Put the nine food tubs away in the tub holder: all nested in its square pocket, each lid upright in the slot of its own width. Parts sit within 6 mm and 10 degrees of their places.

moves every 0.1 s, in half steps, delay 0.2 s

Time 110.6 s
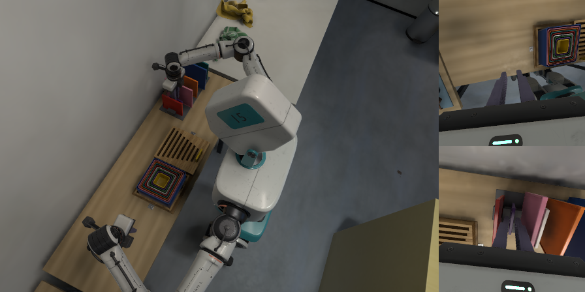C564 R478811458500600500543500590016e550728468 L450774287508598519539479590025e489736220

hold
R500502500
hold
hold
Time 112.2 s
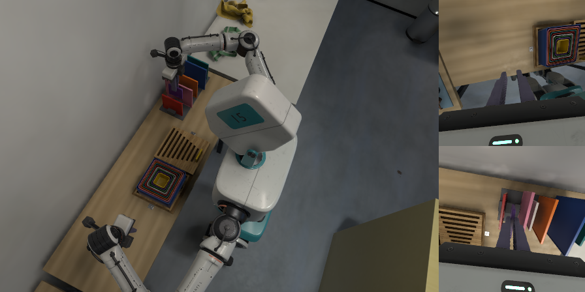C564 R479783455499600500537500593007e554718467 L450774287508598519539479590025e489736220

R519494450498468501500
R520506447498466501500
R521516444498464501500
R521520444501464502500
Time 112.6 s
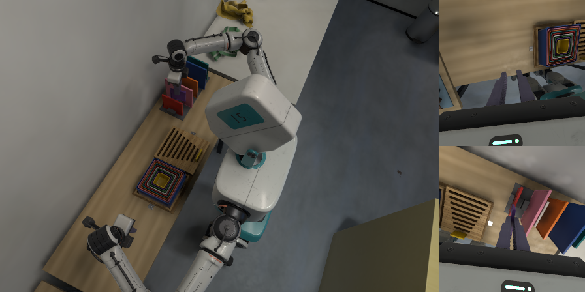C564 R483781444498600500513501599007e555717468 L451774287508598519539479590025e489736220

R521520444501466502500
R521520444498466501500e500500500
R519522445498464501500
R522522446498464501500
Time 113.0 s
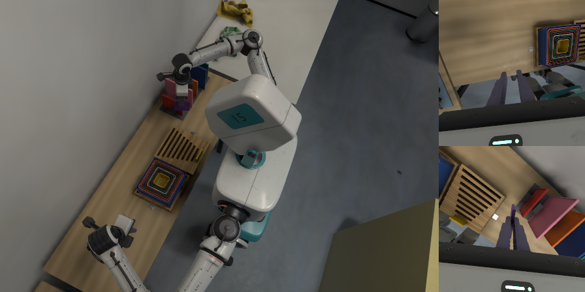C564 R488785432497600499486500599007e556718468 L450774287508598519539479590025e489736220

R521520444498464501500
R521520444498466501500
R521520444498466501500
R522520446499464503500
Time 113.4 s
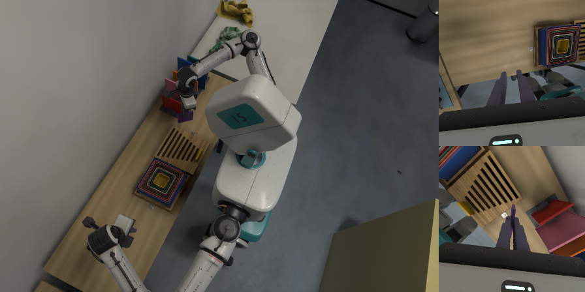C564 R493790419497600498459500591007e553719468 L450774287508598519539479590025e489736220

R519520445499464503500
R521520444500466500500e473496490
R522520446500466500500e473496488
R522520446499464503500e472502486
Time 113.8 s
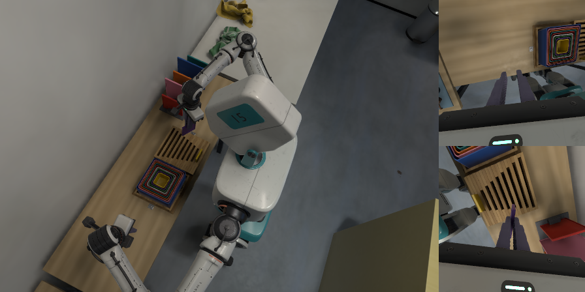C564 R497795407496600497436500576007e548719466 L450774287508598519539479590025e489736220

R521520444498464501500
R520518447498466501500
R518518452498470501500
R515514460499474503500
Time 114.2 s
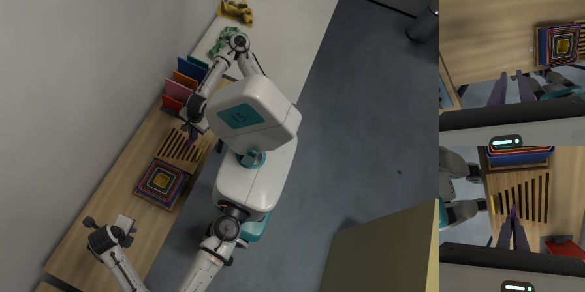C564 R502799395496600496417499556007e541720463 L450774287508598519539479590025e489736220

R511510471498482501500
R508508479500488500500
R504508489500494500500
R501508497
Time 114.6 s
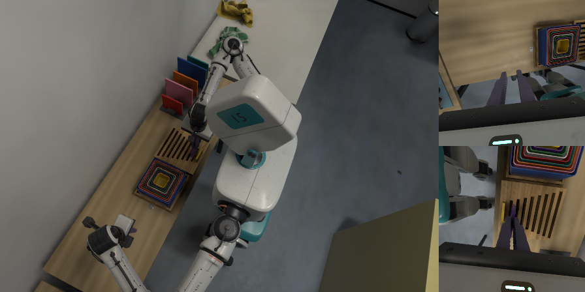C564 R505802388496600495410499543007e536721460 L450774287508598519539479590025e489736220

hold
R501504502
R500502500
hold
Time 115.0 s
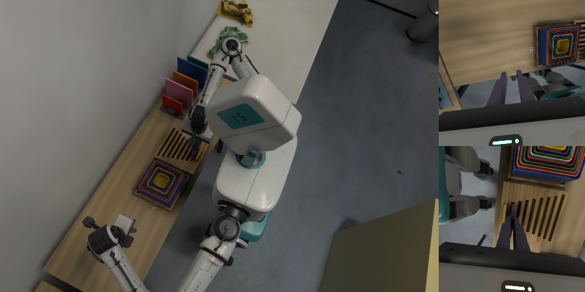C564 R505803388496600495409499542007e535722460 L450774287508598519539479590025e489736220

hold
hold
R497506499
R497512497
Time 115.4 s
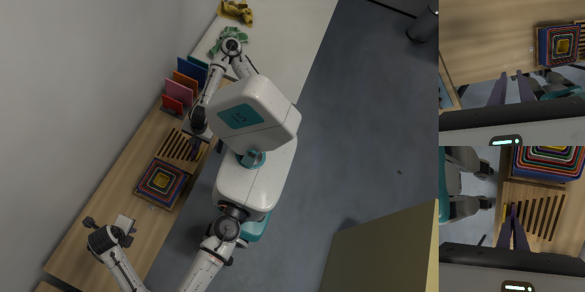C564 R505803387496600495409499542007e535722459 L450774287508598519539479590025e489736220

R498514496
R500512500
R501510502
R502508504
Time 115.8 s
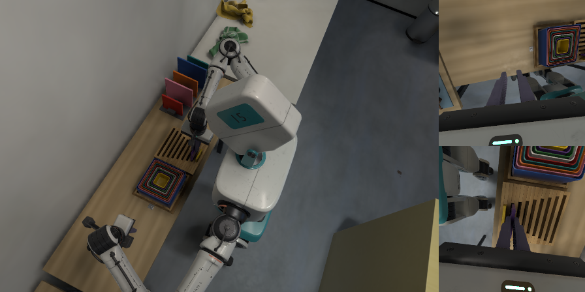C564 R504806387496600495409499542007e534723459 L450774287508598519539479590025e489736220

R502510504
R502514504
hold
hold
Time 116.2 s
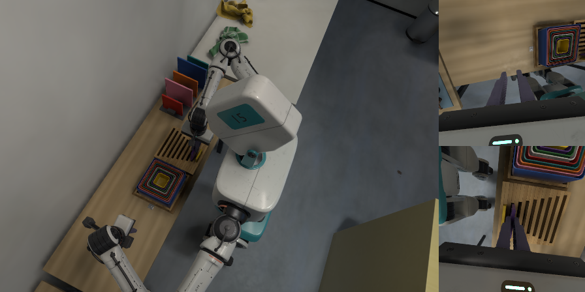C564 R504806387496600495409498542007e534724459 L451774287508598519539479590025e489736220

hold
R503506503
R503498503
R503492503
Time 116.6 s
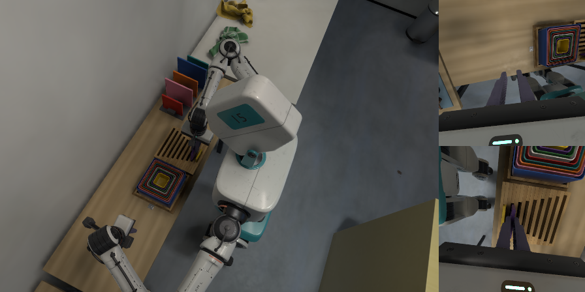C564 R504806387495600495409498542007e534724459 L451774287508598519539479590025e489736220

R502488504e504484500
R498490501e501488497
hold
R500498500
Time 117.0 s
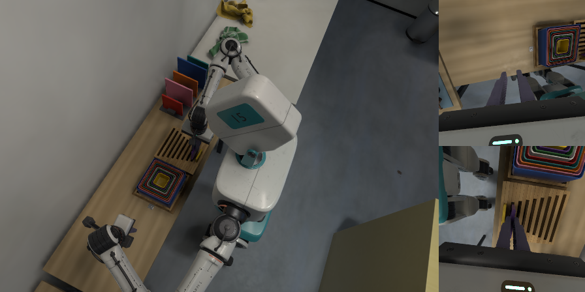C564 R505804388496600495409499542007e535722459 L451774287508598519539479590025e489736220

hold
hold
hold
R499502498498500501500
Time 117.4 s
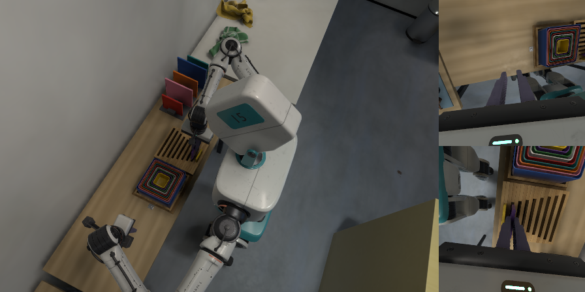C564 R505804388496600495409499542007e535722459 L450774287508598519539479590025e489736220

R500502496495500502500
R500502496495500502500
R501504497496500502500
hold
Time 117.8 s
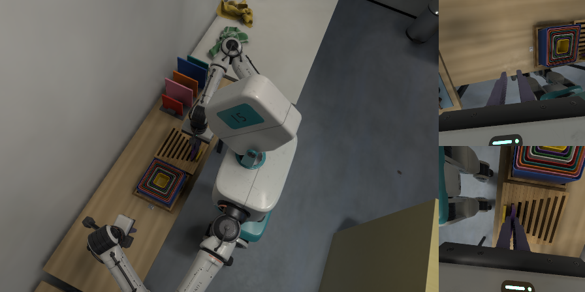C564 R505805387495600492409499542007e536723460 L451774287508598519539479590025e489736220

R499502498498500501500
hold
R500502500
hold
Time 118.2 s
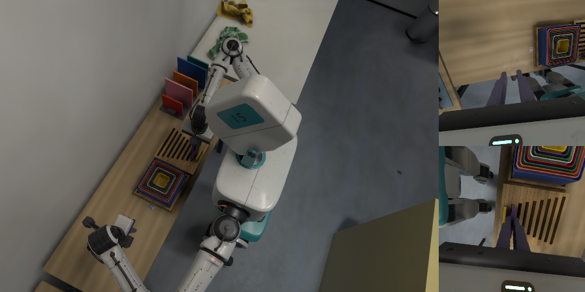C564 R505805387494599491409499542007e537723461 L450774287508598519539479590025e489736220

hold
R500502500
R500504500
R500506500
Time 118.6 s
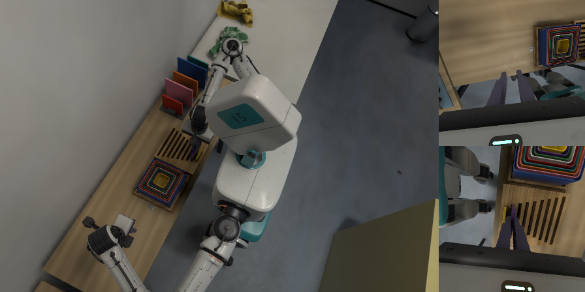C564 R505805387494599491409499542007e537724461 L450774287508598519539479590025e489736220

R500508500
R501508502
R502506504
R502508504
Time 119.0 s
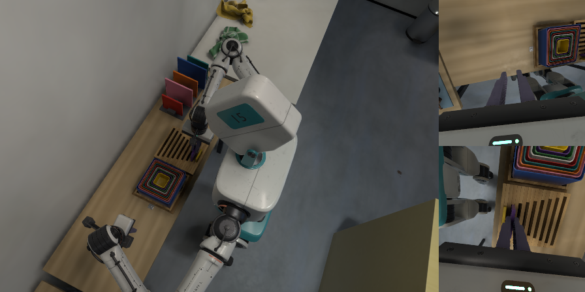C564 R505807387494599491409499542007e537725461 L450774287508598519539479590025e489736220

R501508502
R500506500
hold
hold
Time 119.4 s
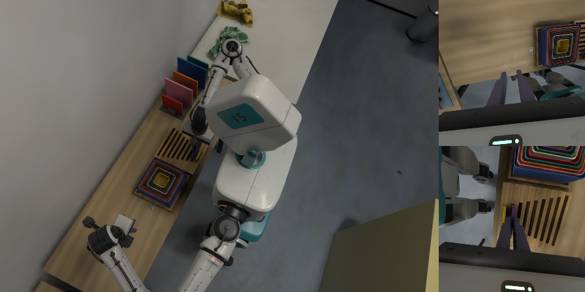C564 R505809387494599491409499542007e537725461 L450774287508598519539479590025e489736220

hold
R499510498504498498500
R498520496505498498500
R496524495506500495500
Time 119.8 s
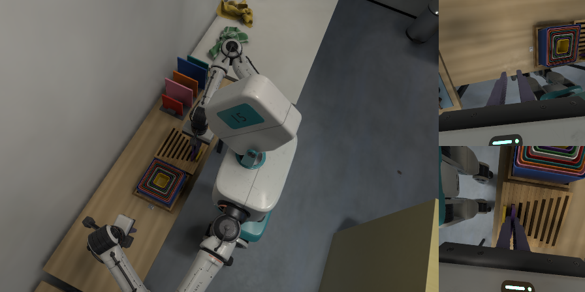C564 R505810387495600492409499542007e536726461 L451774287508598519539479590025e489736220

R497522497506500495510
R499512498504500498505
hold
hold
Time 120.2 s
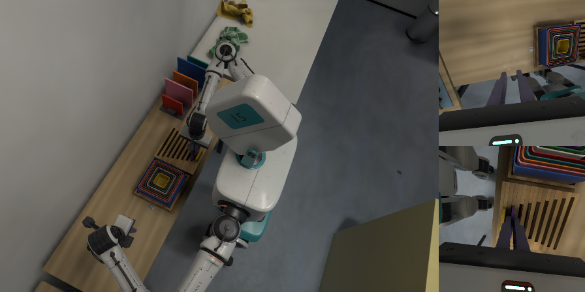C564 R504813386498600496409499542007e531727457 L450774287508598519539479590025e489736220

hold
hold
hold
hold
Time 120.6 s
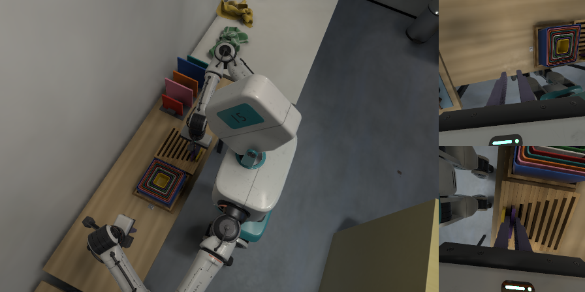C564 R504814386498600496409499542012e531727457 L450774287508598519539479590025e489736220

hold
R500486500
R500468500
R501450502
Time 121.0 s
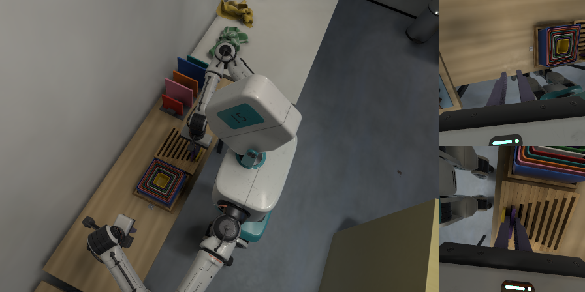C564 R504813386497600496409499542012e531727458 L450774287508598519539479590025e489736220

R501436506499502498504e519458502
R500426524499510498500e536456512
R498424545500518500500
R498444567500526500500
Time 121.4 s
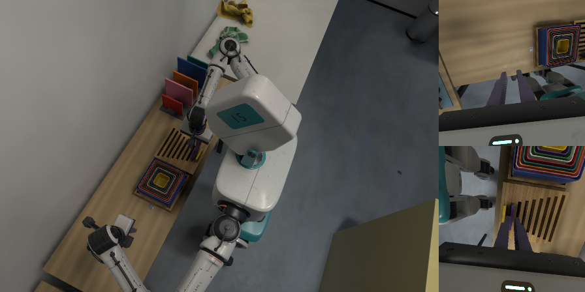C564 R504799389497600495411500545012e537719459 L450774287508598519539479590025e489736220

R496468583500532500500
R497482589500536500500
R498490591502536499500
R498492591502534499500
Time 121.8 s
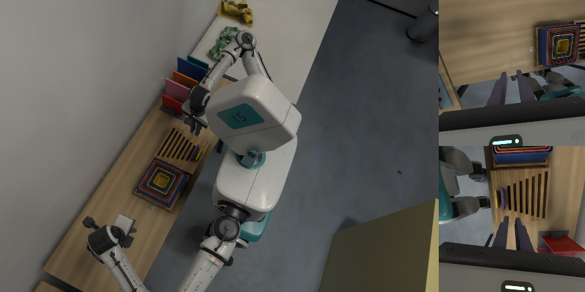C564 R503790406496600495424500564016e553718468 L450774287508598519539479590025e489736220

R498492591502534499500e563510517
R498492591500536500500e558508511
R497492589500536500500
R497492589502534499500
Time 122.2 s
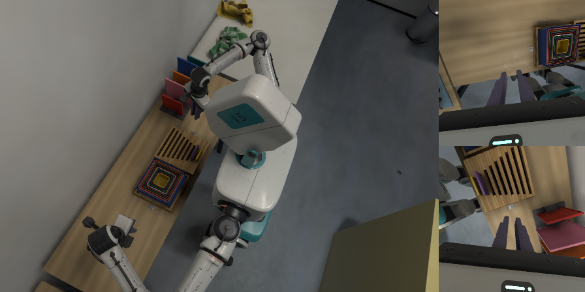C564 R503788426495600496444500583016e568722472 L450774287508598519539479590025e489736220

R498492591503534501500
R498492591503536501500
R498492591502536499500
R497492589500534500500
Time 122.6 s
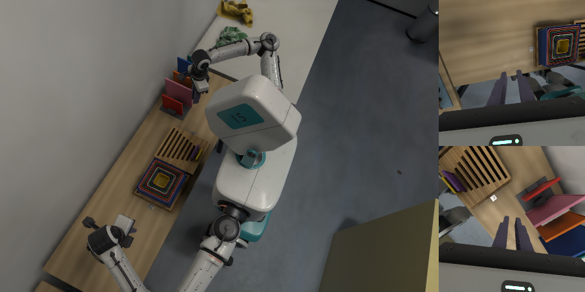C564 R502786447494600498468500595016e577725473 L450774287508598519539479590025e489736220

R497492589501534502500
R497492589503536501500e511498499
R498492591502536499500e502494499
R497490589502534499500e496498500
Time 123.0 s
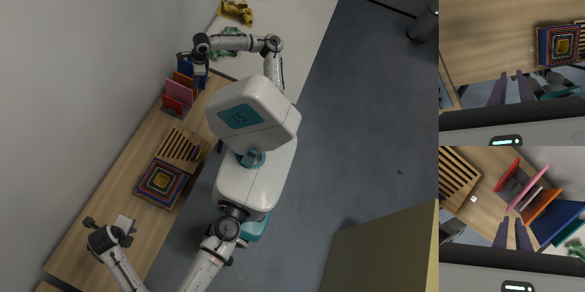C564 R502784467493600499495500600016e580726473 L451774287508598519539479590025e489736220

R499492589503534501500e496498500
R497492589501534502500e487492500
R497490589501534502500
R496492579503530501500
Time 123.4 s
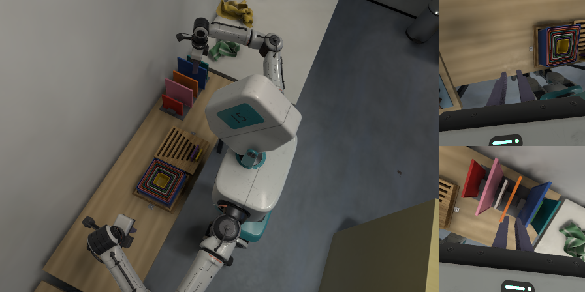C564 R501782487493600501522501598016e579725473 L451774287508598519539479590025e489736220

R497494565502526499500
R498496549502520499500
R499498531503512501500
R500498515
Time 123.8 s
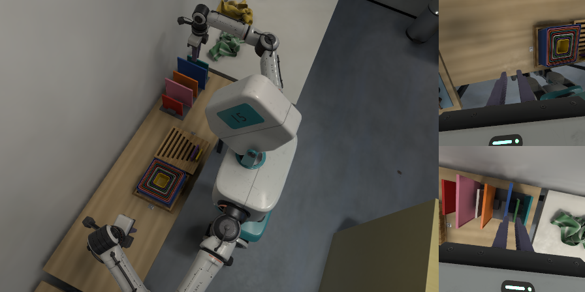C564 R500781502494600502541501591016e574724473 L450774287508598519539479590025e489736220

hold
hold
hold
R500514500
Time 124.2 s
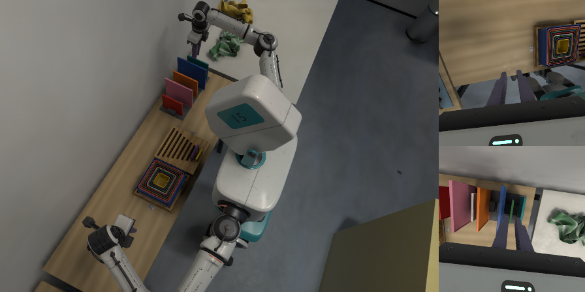C564 R500780504493600503543500590016e573724473 L450774287508598519539479590025e489736220

R500528500
R500546500
R500562500
R500576500
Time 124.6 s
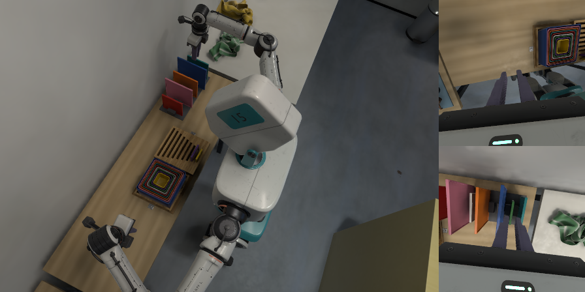C564 R500786504493600503543500590016e574726473 L450774287508598519539479590025e489736220

R500580500
R500570500e503516501
R500554500e498508501
R500538500
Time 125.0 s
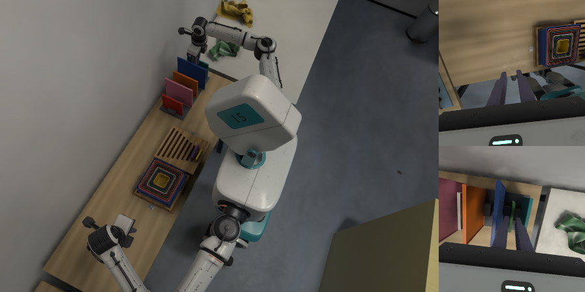C564 R500803504494600503543500590016e574731474 L450774287508598519539479590025e489736220

R502528499500500500484
R500516500
R500506500
hold
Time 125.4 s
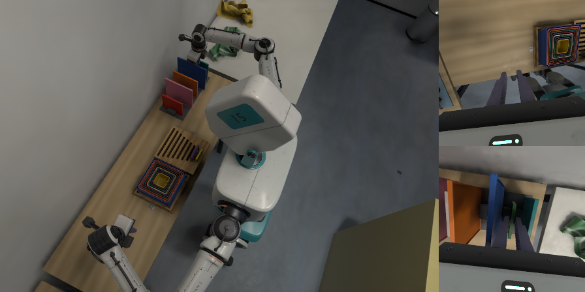C564 R501810504494600503543500590016e574732474 L450774287508598519539479590025e489736220

R500500500
hold
hold
hold
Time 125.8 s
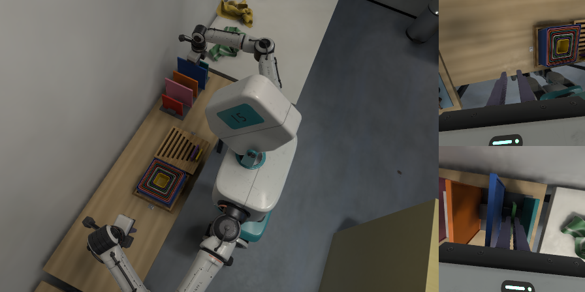C564 R500810504494600503543500590007e574732474 L450774287508598519539479590025e489736220

R500486500
R500470500
R500448500
R500430500
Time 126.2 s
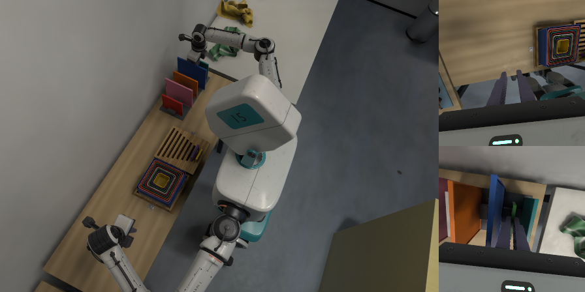C564 R500807504493600503543500590007e574732474 L450774287508598519539479590025e489736220

R500414500
R500402500e496470495
R500396500e489462494
R501398497e486464493
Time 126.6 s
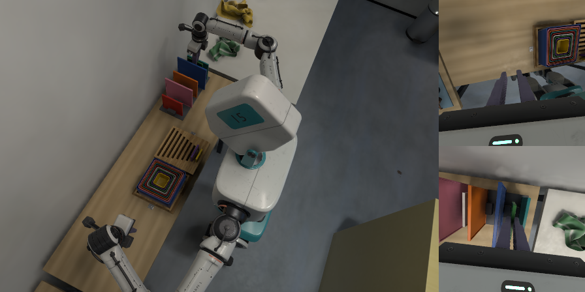C564 R500788504493600503543500590007e575727473 L450774287508598519539479590025e489736220

R499402489500496500500e488466492
R500410476500490500500
R499434454500482500500
R498462433500474500500
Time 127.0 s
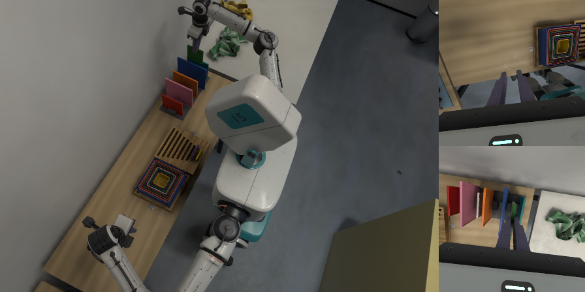C564 R501766501493600503540500592007e572719472 L450774287508598519539479590025e489736220

R499490421500468500500
R499508415498466501500
R499518410496464500500
R499522410496464500500e513502500
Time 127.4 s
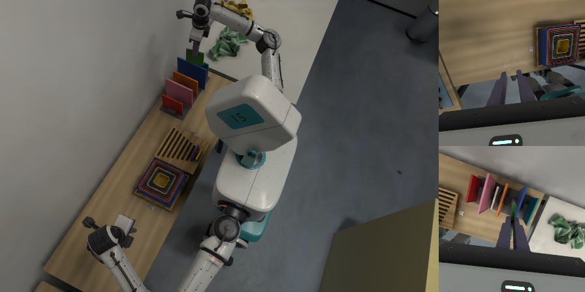C564 R500762484492600502518499598007e576719472 L450774287508598519539479590025e489736220

R499524410498464501500
R498522409498464501500
R499522410498464501500
R499520410496464502500
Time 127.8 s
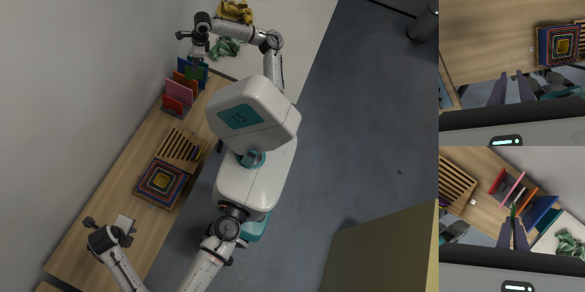C564 R500767464491600499490500599007e578720472 L451774287508598519539479590025e489736220

R499522410496464502500
R499522410498464501500
R499520410498466501500e477490497
R499520410498466501500e474488496
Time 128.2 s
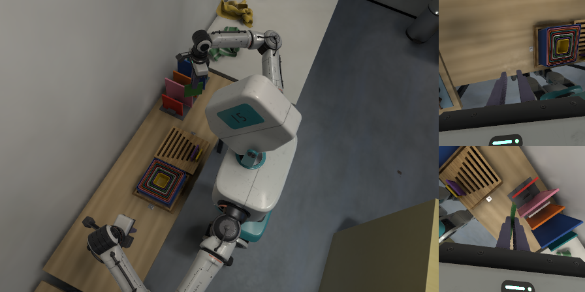C564 R500772444491600496462500593007e575721472 L450774287508598519539479590025e489736220

R499520410498464501500e467490495
R499522412498464501500e462490493
R499520412498464501500
R500520410498464501500
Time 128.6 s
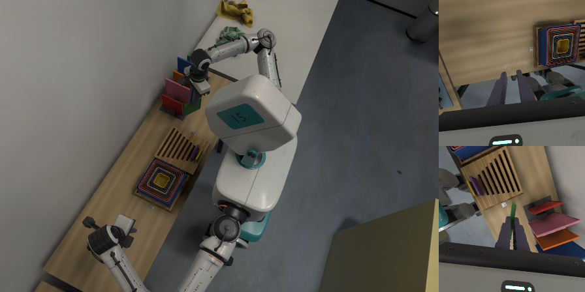C564 R500776424492599494439500579007e567718471 L450774287508598519539479590025e489736220

R499522410498466501500
R499524412499466503500
R500538414498466501500e437496478
R499550421496468502500e438502475
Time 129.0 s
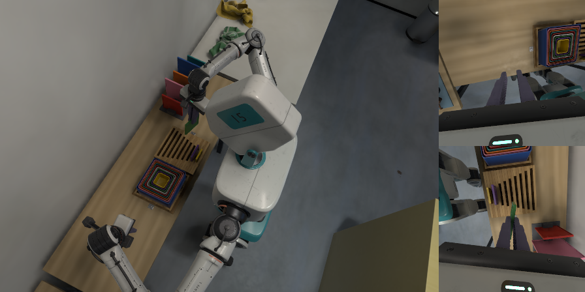C564 R500781404493599492420500559007e554716467 L450774287508598519539479590025e489736220

R499560441498476501500
R499562463499484503500
R501552482
R499536494498498501500
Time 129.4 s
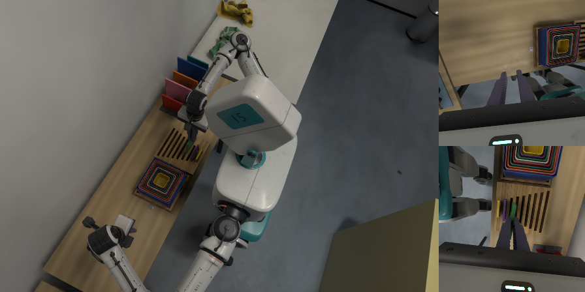C564 R500794391495599490410499543007e541718462 L450774287508598519539479590025e489736220

R500522500
R500514500
hold
hold
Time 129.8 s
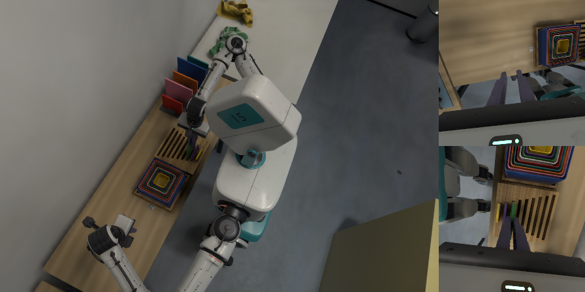C564 R500800390495599489409500542007e540722462 L450774287508598519539479590025e489736220

hold
R497506499
R497512497
R499514498
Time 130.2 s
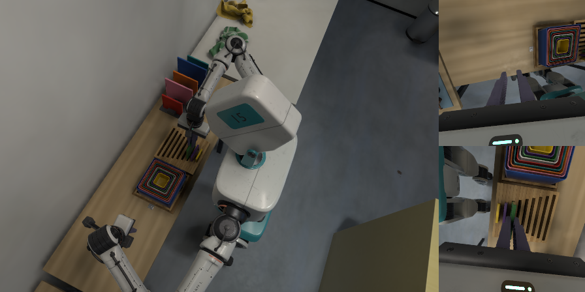C564 R500801390494599489409499542007e540722462 L450774287508598519539479590025e489736220

R500512500
R501508502
R502506504
R502508504
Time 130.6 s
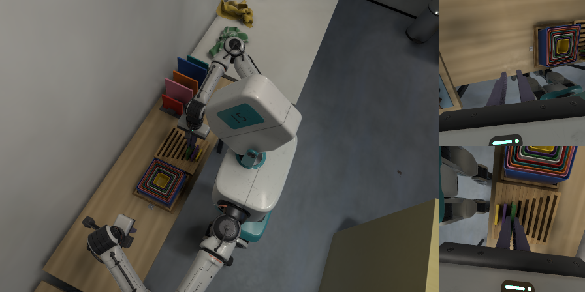C564 R500803390494599489409500542007e539723462 L450774287508598519539479590025e489736220

R501508502
R500504500
hold
hold
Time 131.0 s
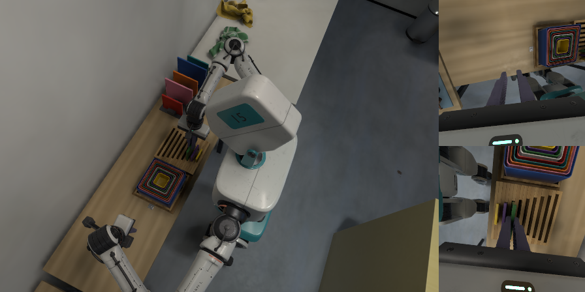C564 R500805390494599489409500542007e539724462 L450774287508598519539479590025e489736220

R499512498504500498500
R498522496505500498500
R498524495506500495500
R498522495505500496510
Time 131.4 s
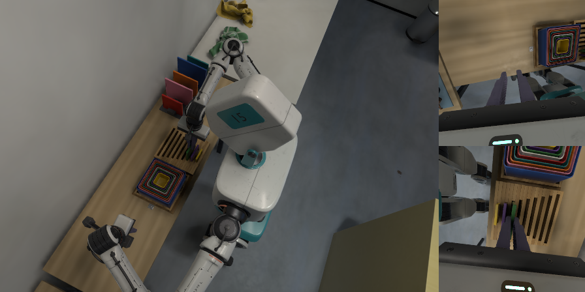C564 R500807390495600491409500542007e537725461 L450774287508598519539479590025e489736220

R499512498504500498505
R498502501e497492497
hold
R500500500
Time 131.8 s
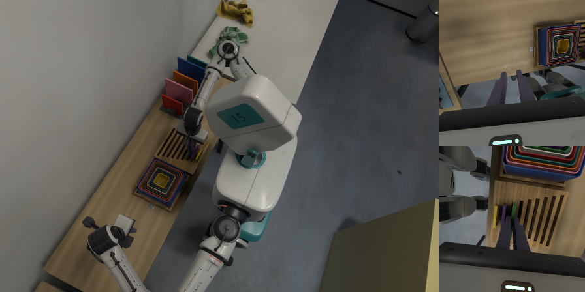C564 R500810389497600494409500542007e533725459 L450774287508598519539479590025e489735220

hold
hold
hold
hold
